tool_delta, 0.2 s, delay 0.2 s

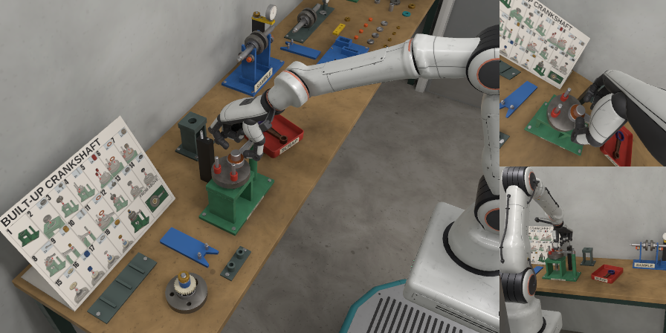R -34 912 916, -6 100 -7, -86 -2 50, 26, tips 24 33 154, 23 100 156, 9 61 102, -14 58 87, -31 56 80. Base. Camera 1111, 0 73 69, 100 0 0

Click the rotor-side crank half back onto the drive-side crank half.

R504501458500500500500t500501500i500500500m500501503r500498506l501499504
